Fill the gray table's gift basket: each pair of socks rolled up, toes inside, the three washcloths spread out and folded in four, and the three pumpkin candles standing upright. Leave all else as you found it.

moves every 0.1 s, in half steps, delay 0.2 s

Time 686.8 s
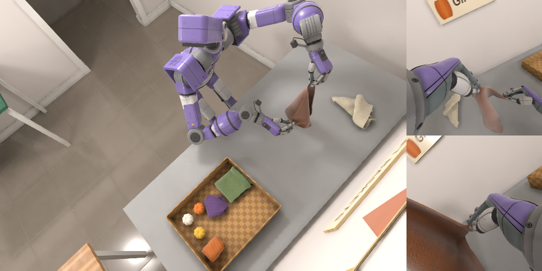C563 R557786386592533521523500403000t514541625i527550626m503551626r487547622e438801391 L575734406481597484437501577000t516457625i523446627m503450626r487453622e572721500

R497472486488476521500 L509506508501508497500
R495470485487476523500 L510508509501508497500
R495472485487476523500 L510510509502508499500
R497470484487474523500 L510508509504508499500
R497470484487474523500 L509508508503508497500
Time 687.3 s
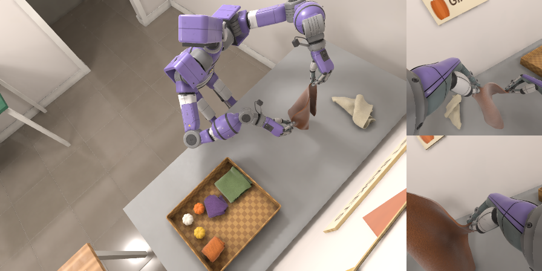C563 R556781383580550533540495408000t514541625i527550626m503551626r487547622e438786378 L578736408482597486442501581000t516457625i523446627m503450626r487453622e573723502

R497470486485474524500 L509508508503508497500
R496472487487476523500 L510508509501508497500
R498470488487476523500 L510508509501508497500
R498470488487476523500 L510508509501508497500
R499470490484474522500 L509510508503508497500
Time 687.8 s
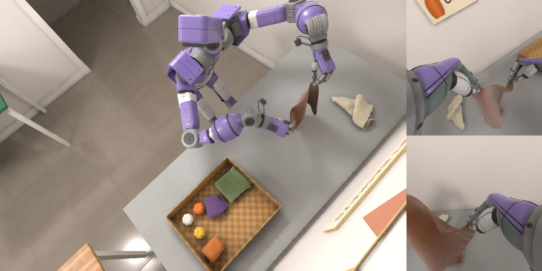C563 R554774380559569541560495421000t514541625i527550625m503550626r487547622e440770371 L580738410483598489448500585000t516457625i523446627m503450626r487453622e574724504

R499472490483474518500 L511510507503510497500
R499472492482474515500 L509512508503510495500
R500472494479474513500 L509512508503510495500
R499474496479474511500 L507512508503512495500
R499472498478472510500 L507512508502512493500
